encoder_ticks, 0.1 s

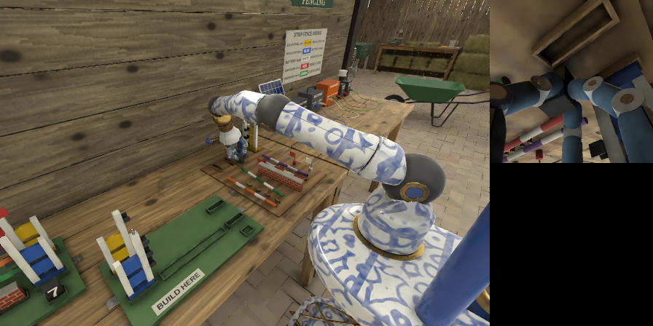R joints -18 71 -46 50 25 71 57, 679 -81 897, -4 -34 -94, 38 -88 30, 12, tips 0 -17 146, 4 3 145, -17 11 147. Torso joints 554. Base. Camera 37 543 1407, 59 -61 -53, -72 -69 0
1847,2851,1523,2615,2327,2854,2696,12,0,-17,146,4,3,145,-17,11,147,554,0,0,2048

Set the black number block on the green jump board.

1840,2834,1520,2624,2322,2862,2693,0,0,-14,145,2,1,144,-12,6,144,554,0,0,2048
